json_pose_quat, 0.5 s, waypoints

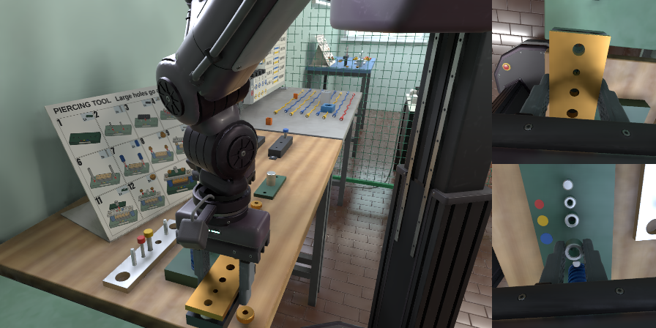R 351 -19 71, 0 0 -100, 85 -53 0, 20. L 380 202 87, 0 0 -100, 85 -53 0, 50. Base. Camera 422 571 427, -17 -90 -39, -98 19 0
{"right": {"position": [0.351, -0.019, 0.071], "rotation": [0.001, -0.875, -0.485, -0.001], "gripper": 0.020}, "left": {"position": [0.380, 0.202, 0.087], "rotation": [0.001, 0.873, 0.487, 0.000], "gripper": 0.050}, "base": [0.000, 0.000, 0.000]}

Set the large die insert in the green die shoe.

{"right": {"position": [0.351, -0.020, 0.041], "rotation": [0.001, -0.873, -0.488, 0.000], "gripper": 0.000}, "left": {"position": [0.380, 0.202, 0.090], "rotation": [0.001, 0.873, 0.487, 0.001], "gripper": 0.040}}
